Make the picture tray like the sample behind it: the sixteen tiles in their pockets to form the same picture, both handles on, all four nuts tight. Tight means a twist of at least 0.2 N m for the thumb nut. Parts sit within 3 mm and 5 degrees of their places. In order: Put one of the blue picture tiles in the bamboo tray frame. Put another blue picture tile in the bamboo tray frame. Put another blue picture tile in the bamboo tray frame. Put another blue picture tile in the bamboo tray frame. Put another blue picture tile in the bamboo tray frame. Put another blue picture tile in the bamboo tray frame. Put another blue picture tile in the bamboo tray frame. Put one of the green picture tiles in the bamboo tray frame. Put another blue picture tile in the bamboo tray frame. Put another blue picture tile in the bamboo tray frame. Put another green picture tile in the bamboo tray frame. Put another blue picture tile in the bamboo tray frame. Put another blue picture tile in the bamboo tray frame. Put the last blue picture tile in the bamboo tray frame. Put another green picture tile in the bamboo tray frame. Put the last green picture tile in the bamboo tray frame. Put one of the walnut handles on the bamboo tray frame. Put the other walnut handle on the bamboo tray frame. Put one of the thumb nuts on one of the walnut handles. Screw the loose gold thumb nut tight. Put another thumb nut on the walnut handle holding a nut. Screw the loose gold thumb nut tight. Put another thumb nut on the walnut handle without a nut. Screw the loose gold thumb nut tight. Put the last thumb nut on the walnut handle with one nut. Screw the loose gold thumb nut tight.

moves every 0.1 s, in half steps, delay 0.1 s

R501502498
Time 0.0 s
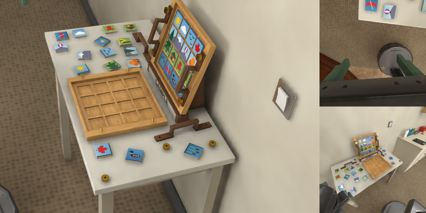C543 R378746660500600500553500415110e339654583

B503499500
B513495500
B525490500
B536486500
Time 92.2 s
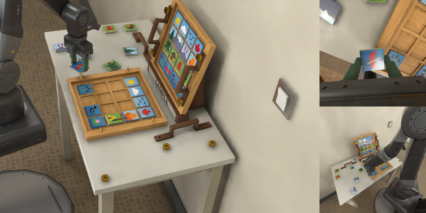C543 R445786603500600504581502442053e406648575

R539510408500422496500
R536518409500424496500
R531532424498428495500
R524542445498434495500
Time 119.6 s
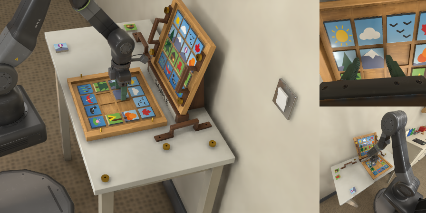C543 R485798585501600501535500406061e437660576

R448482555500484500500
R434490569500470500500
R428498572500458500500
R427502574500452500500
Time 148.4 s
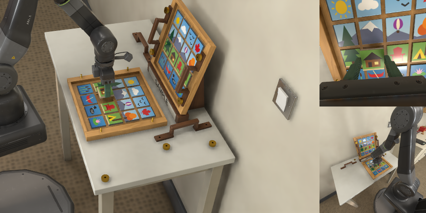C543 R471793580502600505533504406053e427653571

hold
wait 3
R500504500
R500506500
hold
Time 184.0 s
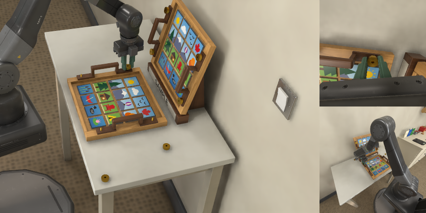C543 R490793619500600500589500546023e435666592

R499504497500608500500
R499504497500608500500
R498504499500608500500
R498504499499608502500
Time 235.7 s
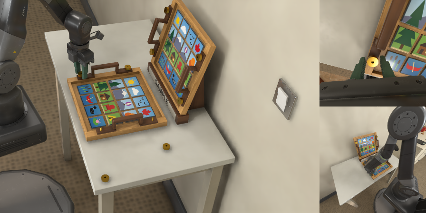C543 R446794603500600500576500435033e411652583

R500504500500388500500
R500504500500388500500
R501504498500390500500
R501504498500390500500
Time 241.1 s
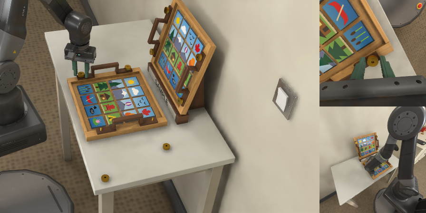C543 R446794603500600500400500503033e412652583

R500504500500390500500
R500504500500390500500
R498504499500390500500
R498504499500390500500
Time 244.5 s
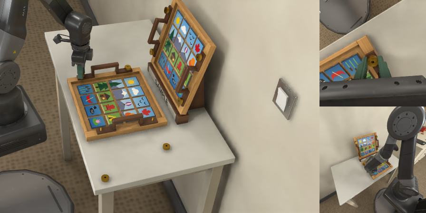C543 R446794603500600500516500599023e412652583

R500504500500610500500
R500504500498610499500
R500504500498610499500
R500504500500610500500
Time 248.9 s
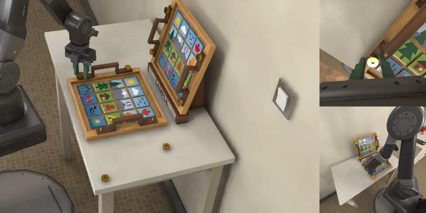C543 R446794603500600500594500467033e412652584

R501504498500388500500
R500504500500388500500
R500504500500388500500
R500504500500388500500
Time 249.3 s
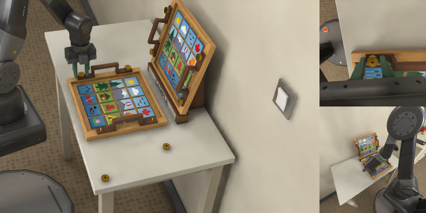C543 R446794603500600500586500551033e412652583

R500504500501394498480
R500504500501434498500
hold
R498504499500498500500
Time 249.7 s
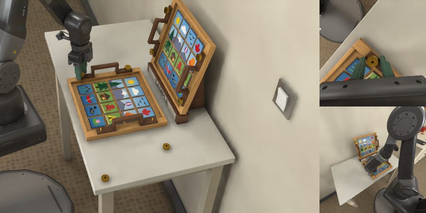C543 R446794603500600500532500595033e412652584

hold
hold
hold
hold
R500504500500546500500
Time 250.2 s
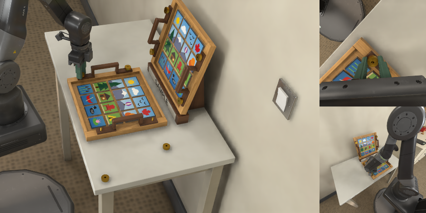C543 R446794603500600500531500595023e412652584

R500504500500590500500
R500504500500604500500
R500504500500604500500
R500504500500606500500
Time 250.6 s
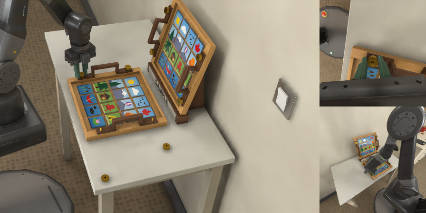C543 R446794603500600500582500558023e412652584

R500504500500606500500
R500504500500606500500
R500504500500606500500
R500504500500604500500
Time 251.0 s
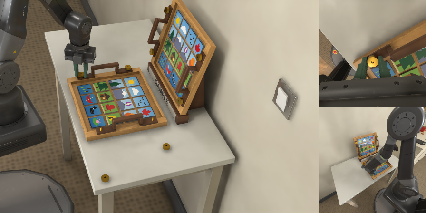C543 R446794603500600500598500480023e412652584

R500504500500604500500
R500504500500606500500
R500504500500606500500
R500504500500606500500
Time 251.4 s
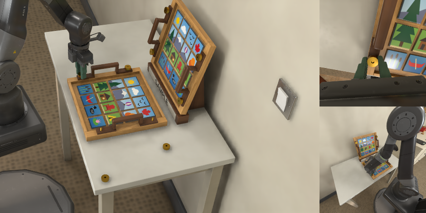C543 R446794603500600500553500415023e412652584

R500504500500606500500
R500504500500606500500
R500504500500606500500
R500504500500606500500
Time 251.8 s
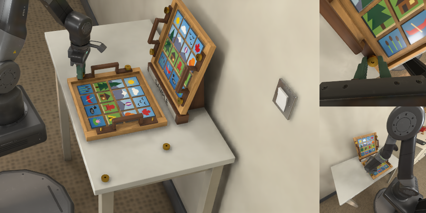C543 R446794603500600500475500403023e412652584

R500504500500606500500
R500504500500606500500
R500504500500598500500
R500504500500562500500
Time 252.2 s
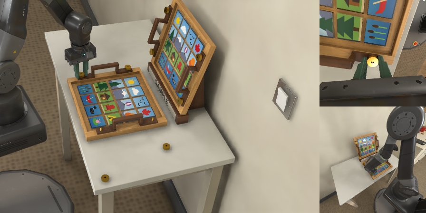C543 R446794603500600500413500450026e412652584

hold
R500504500500504500500
hold
R500504500501502498515
R500504500501500498508
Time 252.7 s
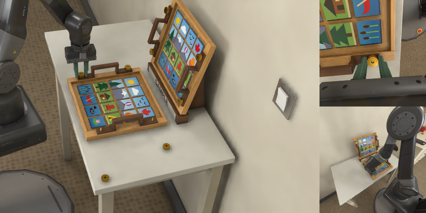C543 R446794603499600500406500467025e412652584

R500504500500500500500
hold
hold
hold
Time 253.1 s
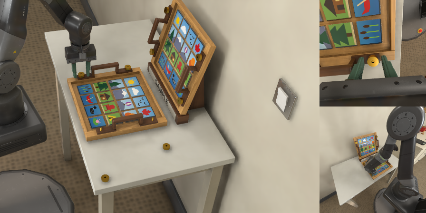C543 R446794603500600500405500467040e412652584

R499500497
R500490496
R502480490500496500509
R511478463500486500500
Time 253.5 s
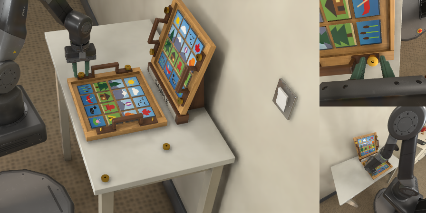C543 R446793603500600500405500467033e411651582

R518482433500474500500
R524490416500454500500
R525496410500434500500
R527500406498426499500
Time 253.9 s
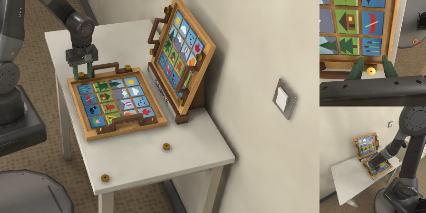C543 R449788590500600501415500448042e410648572

R527504406498424499500
R527504406498424499500
R527504405498424499500
R527504405498422499500
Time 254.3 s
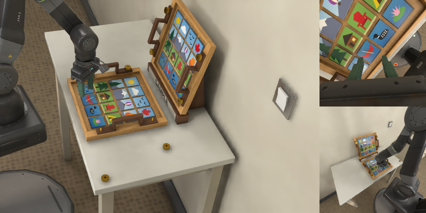C543 R455788569500600501457500410042e414647563

R528504407500422500500
R528504407498424499500
R527506405498424499500
R527506405498424499500
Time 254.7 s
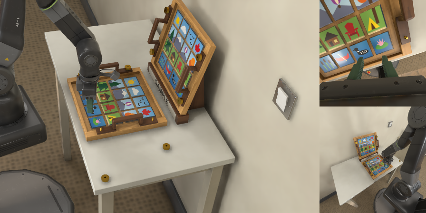C543 R461788549500600501514501401042e419647554

R527504405498424499500
R527504406498422499500
R527504406498422499500
R529504405498424499500
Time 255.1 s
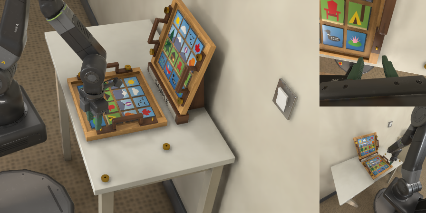C543 R467788528500600501566501425042e425649545

R529504405498424499500
R527506405498424499500
R527506406498424499500
R528510407498422499500
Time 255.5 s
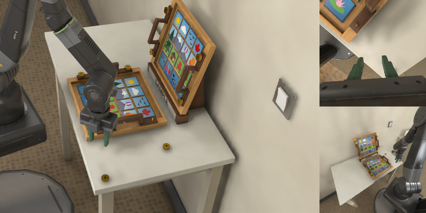C543 R473788507500600501597500474042e431652534

R528516409498424499500
R521528424498428499500
R516536443498434499500
R510536469498454499500
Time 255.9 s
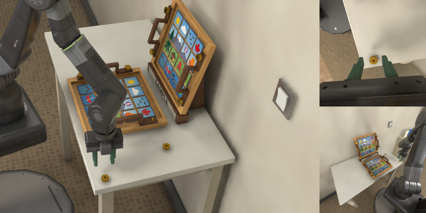C543 R479791488500600501595500531042e437658523

R502532492498476499500
R499520502498490499500
R499508502
R499504502500500500500
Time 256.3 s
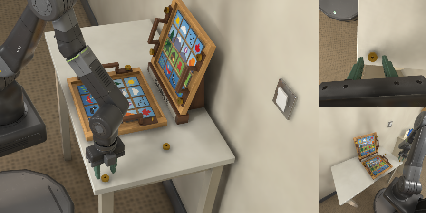C543 R480797484500600500585500553042e442662519

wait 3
R499520497
R499538497
R499534497
R497518501
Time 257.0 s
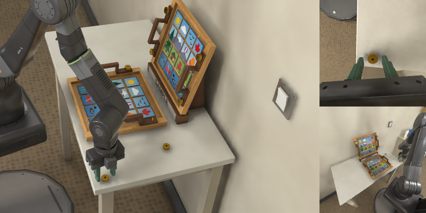C543 R480800483500600500585500553042e445664518

R499508502
hold
hold
R500502500500500500472
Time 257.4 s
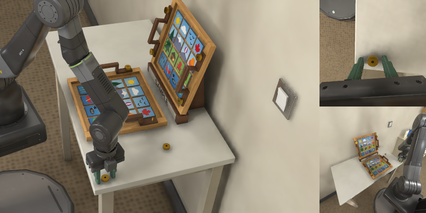C543 R480803483500600500585500553042e446665517

hold
hold
R497504501
hold
hold
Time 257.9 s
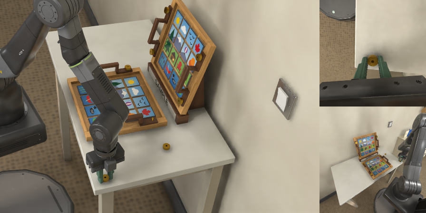C543 R480802483500600500585500553023e446665517

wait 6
R499490502
R497472505
R495452524500492500500
R491442547500484500500
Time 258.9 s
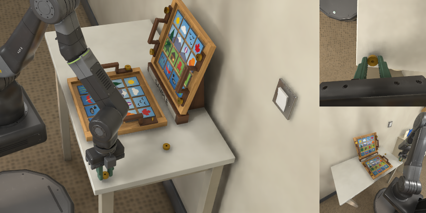C543 R480798484500600500585500553023e444663518

R488448572500472500500
R485466588500460500500
R484484599500456500500
R483498601502454501500
